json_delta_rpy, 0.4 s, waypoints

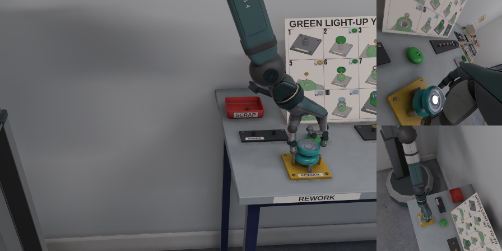R 674 -74 66, 4 -21 -98, 99 15 1, 44, tips 15 6 124, 15 87 125, 6 44 74. Camera 263 -808 627, 14 83 -53, 98 -17 -2

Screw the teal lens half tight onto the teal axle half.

{"arm": {"position": {"x": -1.8, "y": 1.5, "z": -2.2}, "rotation": {"roll": -28.7, "pitch": -4.3, "yaw": 28.0}, "thumb": {"thumb_x": 0.0, "thumb_y": 0.3, "thumb_z": 0.0}, "index": {"index_x": 0.0, "index_y": 0.7, "index_z": 0.0}, "middle": {"middle_x": 0.0, "middle_y": 0.1, "middle_z": 0.1}}}
